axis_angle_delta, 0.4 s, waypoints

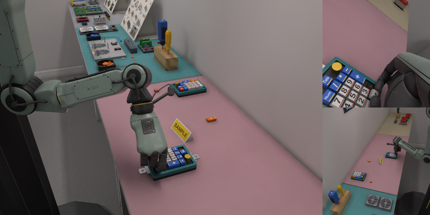R 434 -53 33, -5 10 -99, 41 -91 -11, 4, tips 22 39 129, 24 70 131, 8 54 76, -13 52 67. Base. Camera 533 -621 603, -12 83 -54, 99 14 0

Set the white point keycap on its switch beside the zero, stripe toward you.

position: 0.0 0.0 -0.8; rotation: -0.05 0.07 1.00 0.5; gripper: 0.0; thumb: 0.1 0.7 -0.3; index: 0.1 -0.6 -0.3; middle: 0.0 -0.1 0.1; ring: 0.0 0.0 0.0
base: 0.0 0.0 0.0
